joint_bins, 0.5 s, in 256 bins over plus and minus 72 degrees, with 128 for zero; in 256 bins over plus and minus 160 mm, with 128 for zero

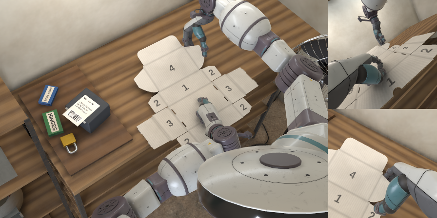R joints 61 53 -37 62 67 -87 7, 699 -585 922, -51 19 -84, 84 -8 -53, 77, tips 21 10 153, 29 109 154, 6 106 155. L joints 55 -6 -93 93 -15 -82 79, 470 -400 843, 34 -13 -93, -87 33 -36, 0, tips 44 -96 117, 40 -139 148, 7 -50 80. Torso joints 540. Base. Camera 26 310 2158, 37 -40 -84, -68 -74 5

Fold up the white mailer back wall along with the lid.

122 142 135 153 136 118 140 159 128 128 128 129 126 128 128 128 128 128 128 128 128 128 128 128 0 128 128 128 128 130 129 128 128 128 128 128 128 128
